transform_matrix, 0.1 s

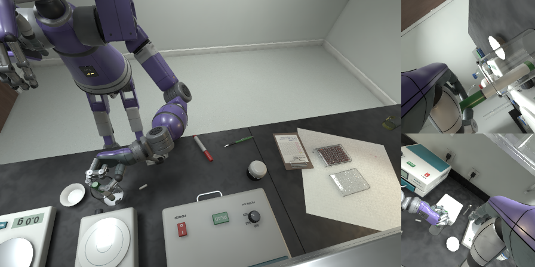R 355 26 384, 0 0 -100, 100 0 0, 96, tips 15 -12 123, 21 106 124, 4 106 125, -13 107 122. L 576 72 149, 84 -54 -7, 55 84 4, 5, tips 17 -33 106, 18 -60 109, 7 -45 63, -11 -43 56. Camera 780 295 654, -54 17 -82, 22 97 5
right matrix: 0.001 1.000 0.001 0.355 1.000 -0.001 -0.001 0.026 -0.001 0.001 -1.000 0.384; gripper: 0.096; thumb: 0.015 -0.012 0.123; index: 0.021 0.106 0.124; middle: 0.004 0.106 0.125; ring: -0.013 0.107 0.122
left matrix: -0.042 0.548 0.836 0.576 0.070 0.836 -0.544 0.072 -0.997 0.036 -0.073 0.149; gripper: 0.005; thumb: 0.017 -0.033 0.106; index: 0.018 -0.060 0.109; middle: 0.007 -0.045 0.063; ring: -0.011 -0.043 0.056

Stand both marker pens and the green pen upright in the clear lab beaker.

left matrix: -0.043 0.547 0.836 0.576 0.072 0.836 -0.543 0.072 -0.996 0.037 -0.075 0.127; gripper: 0.000; thumb: 0.017 -0.037 0.104; index: 0.020 -0.050 0.103; middle: 0.007 -0.044 0.063
